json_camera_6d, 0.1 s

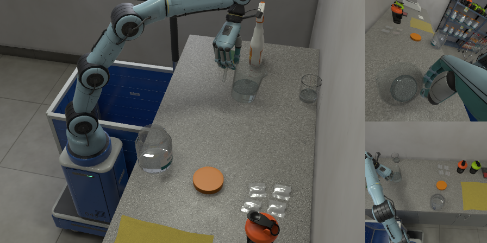R 203 -228 1742, 23 74 63, -63 61 -48, 11, tips 15 37 147, 24 69 149, 6 62 151, -14 80 146, -32 61 130. Camera 2123, -3 -71 -70
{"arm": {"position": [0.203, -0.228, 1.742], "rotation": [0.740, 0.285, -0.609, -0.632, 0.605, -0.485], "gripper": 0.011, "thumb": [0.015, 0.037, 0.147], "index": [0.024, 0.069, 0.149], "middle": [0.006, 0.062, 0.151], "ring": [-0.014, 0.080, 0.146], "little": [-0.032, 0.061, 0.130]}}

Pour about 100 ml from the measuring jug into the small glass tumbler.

{"arm": {"position": [0.193, -0.242, 1.761], "rotation": [0.633, 0.341, -0.695, -0.737, 0.540, -0.407], "gripper": 0.000, "thumb": [0.013, 0.064, 0.137], "index": [0.024, 0.056, 0.144], "middle": [0.006, 0.048, 0.143], "ring": [-0.015, 0.078, 0.145], "little": [-0.032, 0.061, 0.130]}}
